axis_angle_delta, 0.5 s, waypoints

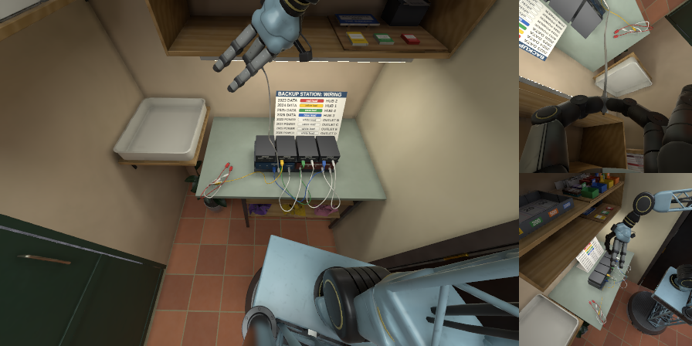R 537 382 634, 27 48 -84, -87 49 0, 3, tips 0 -15 157, 30 124 157, 0 11 160, -30 124 158. Base. Camera 8 224 899, 53 16 -83, 28 -96 0

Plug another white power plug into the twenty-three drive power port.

position: 0.2 8.1 -0.7; rotation: 0.81 -0.50 -0.31 11.1; gripper: 0.0; thumb: 0.0 1.7 -1.1; index: 0.0 0.0 0.0; middle: 0.0 -2.7 -2.0; ring: 0.0 0.1 0.0
base: 0.0 0.0 0.0
